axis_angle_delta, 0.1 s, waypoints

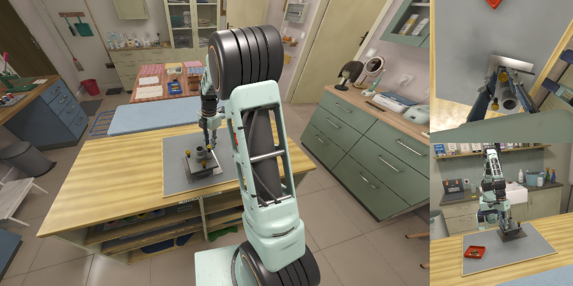R 543 63 121, 0 1 -100, -77 -64 0, 29. Base. Camera 1 122 649, 71 -11 -69, -16 -99 0

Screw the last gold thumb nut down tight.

position: -1.2 1.4 0.0; rotation: 0.09 -0.07 -0.99 0.5; gripper: 2.9
base: 0.0 0.0 0.0
